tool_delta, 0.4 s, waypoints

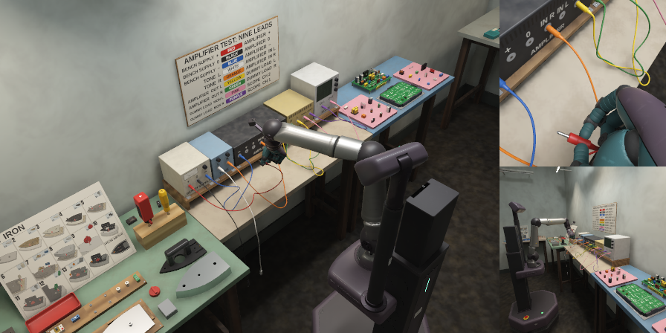R -11 1160 1351, -42 90 -13, 54 36 76, 0, tips 18 35 106, 19 55 108, 7 45 62, -10 43 56, -22 41 51. Base. Camera 2113, -4 65 76, 100 6 0

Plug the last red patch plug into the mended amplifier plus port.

R557562541476523518499t501506497i501493496m500500500r500499500l500500500
